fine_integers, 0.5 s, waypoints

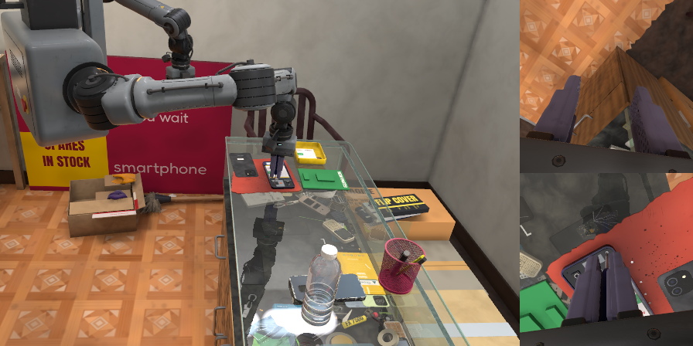R 528 -291 1020, 0 0 -100, -72 69 0, 9. L 474 252 1061, 0 -1 -100, 100 0 0, 50. Base. Camera -258 -1244 1723, 52 69 -50, 82 -56 9
52769,-29051,101953,-12361,28856,-6,899,47425,25230,106119,22158,22204,-74,5006,0,0,0

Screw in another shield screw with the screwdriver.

52629,-28777,101747,4045,31156,52,0,47420,25260,106127,22160,22205,-75,5006,-5,1,0
